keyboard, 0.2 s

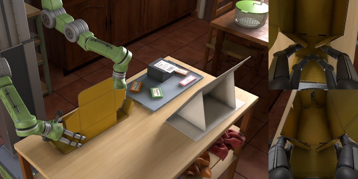R -255 1036 1095, 54 64 54, 70 0 -71, 126, tips 19 -76 146, 18 75 146, -18 72 147, -18 -74 147. L -71 1022 1284, -14 97 -20, -72 4 69, 46, tips 18 25 146, 18 -36 146, -18 -6 149, -18 6 149. Base. Camera 1068, 1 59 81, 100 -3 0

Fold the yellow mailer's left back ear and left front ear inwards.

R> x6 L> a1 s2 middle 0 -4 1 ring 0 4 1
